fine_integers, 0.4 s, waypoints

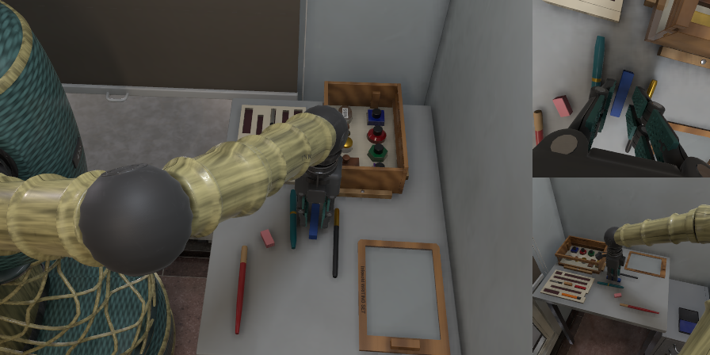R 665 -89 41, 0 0 -100, 99 -11 0, 28. Camera 592 -820 1074, -2 62 -78, 100 1 -1
66467,-8896,4104,23418,20924,-86,2761

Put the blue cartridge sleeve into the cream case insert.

66397,-8885,2575,23407,20933,-69,2761
